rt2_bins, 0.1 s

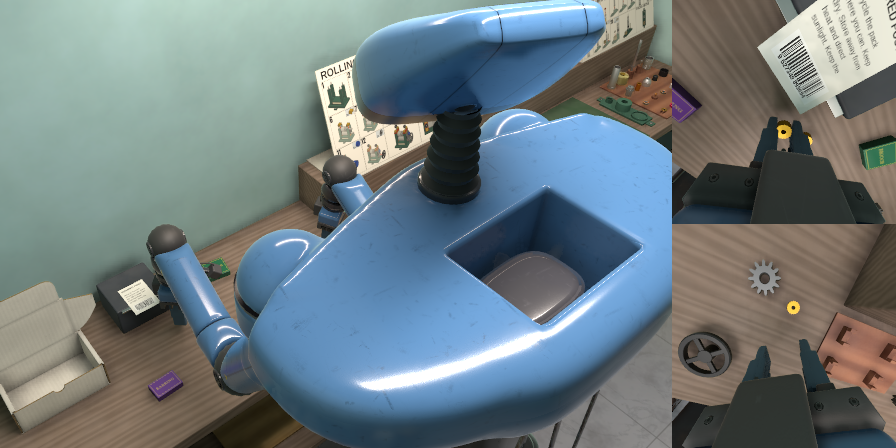R 550 -235 77, 14 0 -99, 52 -85 7, 42. L 591 162 44, 0 0 -100, 73 -69 0, 19. Base. Camera -399 547 1224, 57 -48 -67, -64 -77 1

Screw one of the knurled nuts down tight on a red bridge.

0 140 128 123 127 136 128 141 128 128 128 128 128 128 254 128 128 128
